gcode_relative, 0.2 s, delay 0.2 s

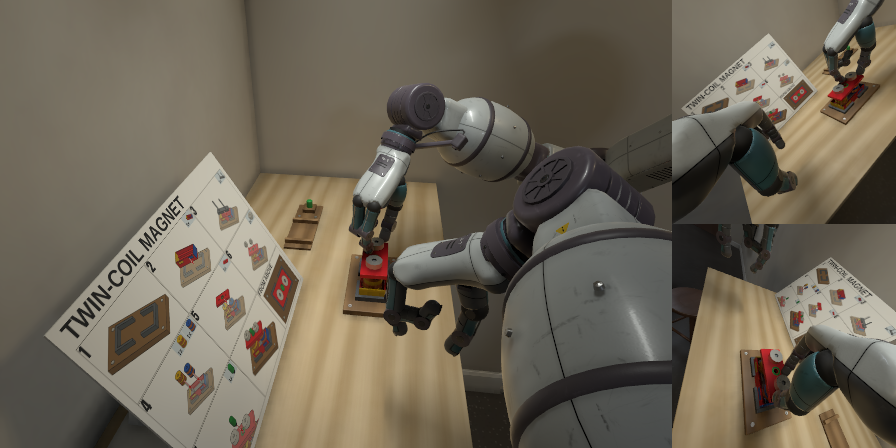R 635 -216 93, 2 0 -100, 45 89 0, 15, tips 21 33 153, 23 83 155, 9 54 93. L 521 58 153, 1 0 -100, -98 18 -1, 29, tips 22 -24 154, 22 -92 155, 9 -54 92. Base. Camera 523 478 570, 22 -81 -54, -96 -27 0

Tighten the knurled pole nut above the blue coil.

T1 G91 G1 X-0.5 Y0.3 Z-0.4 A0.1 B0.2 C-7.6 S11.5
T1 M100 (thumb) -0.1 0.1 0.0
T1 M100 (middle) -1.0 -0.6 1.6
T2 G91 G1 X0.0 Y0.0 Z0.0 A0.0 B0.0 C0.0 S29.4
